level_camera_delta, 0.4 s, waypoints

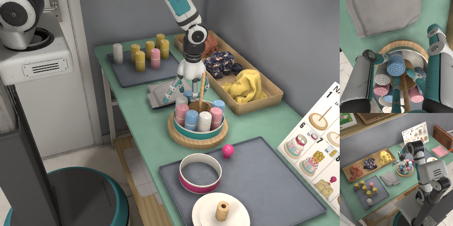R 96 669 910, 0 100 0, 74 0 -67, 53, tips 0 -35 146, 99 -32 140, 20 27 146, -20 27 146, -99 -32 140. Base. Camera 1574, 2 65 76, 100 -3 0

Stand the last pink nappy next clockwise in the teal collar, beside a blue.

R486468537500505500507t500498500i514495489m502504500r498504500l486496490 B500500500
